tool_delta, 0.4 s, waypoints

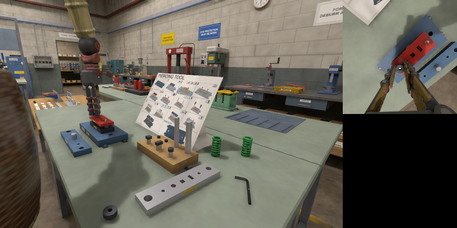R -342 200 768, 0 100 1, -3 1 -100, 26. Base. Camera 1178, 1 26 96, 100 -2 0

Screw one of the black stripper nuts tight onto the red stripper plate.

R500500501500500603494 B500500500
